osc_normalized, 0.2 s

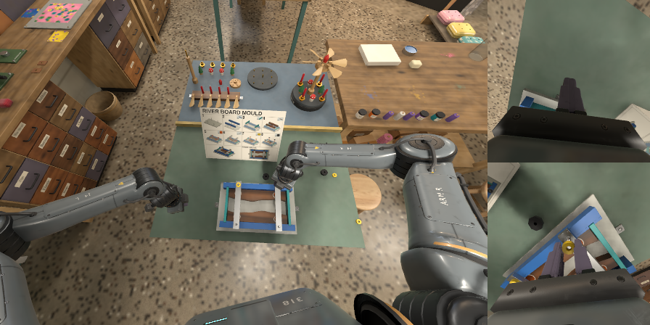R 388 -223 934, 0 0 -100, -70 -71 0, 23. L 385 232 952, 0 0 -100, 100 0 0, 0. Base. Head -12 67. Camera 217 -12 1706, 38 -8 -92, -20 -98 0

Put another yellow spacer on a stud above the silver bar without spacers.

[0.000, 0.001, -0.045, 0.000, 0.000, 0.000, 1.00, 0.000, 0.000, 0.000, 0.000, 0.000, 0.000, 1.00, 0.000, 0.000, 0.000, 0.000, 0.000]
